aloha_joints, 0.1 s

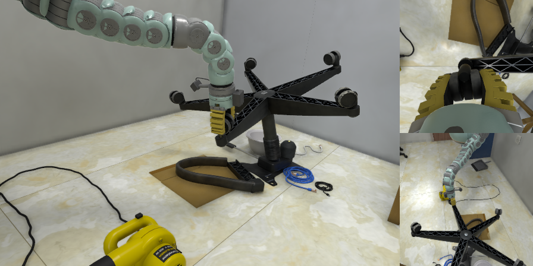R joints 97 21 -20 5 -8 -27 -145, 478 -432 286, 21 -6 -98, 97 -8 22, 42. Torso joints 66. Camera -281 -641 552, 88 32 -35, 36 -93 6
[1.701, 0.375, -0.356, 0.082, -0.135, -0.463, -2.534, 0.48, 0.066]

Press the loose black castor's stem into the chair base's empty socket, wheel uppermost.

[1.670, 0.387, -0.334, 0.067, -0.098, -0.449, -2.536, 0.37, 0.066]
